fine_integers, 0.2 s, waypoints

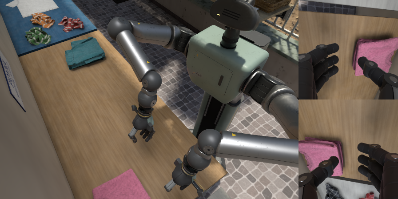R 524 -45 1049, 26 5 -96, -96 12 -25, 33, tips 0 -26 145, 23 25 147, 0 25 147, -23 25 146. L 556 209 1047, 24 -11 -96, 96 -12 25, 34, tips 0 26 145, 23 -25 147, 0 -25 146, -23 -25 146. Base. Camera 800 345 1898, -42 -48 -77, -75 66 -1
52434,-4473,104887,-19342,21677,-1975,3347,0,-2625,14501,2303,2490,14673,0,2493,14690,-2303,2470,14639,55630,20873,104733,21809,18995,1617,3352,0,2636,14519,2303,-2484,14669,0,-2486,14624,-2303,-2475,14644,0,0,0

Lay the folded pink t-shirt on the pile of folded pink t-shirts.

51079,-5815,105898,-19511,21686,-1985,5305,0,-3783,14501,2303,3598,14673,0,3551,14691,-2303,3635,14639,54103,20737,105737,21762,19174,1604,5404,0,3794,14519,2303,-3644,14670,0,-3647,14624,-2303,-3642,14645,-2,-4,2
